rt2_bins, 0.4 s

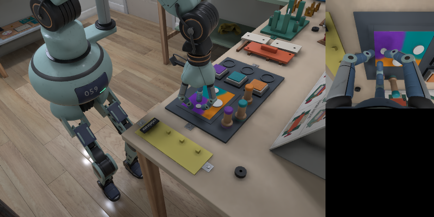R 474 116 31, 0 0 -100, 47 88 0, 25, tips 0 -22 147, 17 10 146, -17 10 146. Base. Camera 822 -320 541, -55 47 -69, 70 70 -9

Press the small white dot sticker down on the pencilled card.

0 130 124 118 128 128 128 210 128 128 128 128 128 128 128 128 128 128 128 128
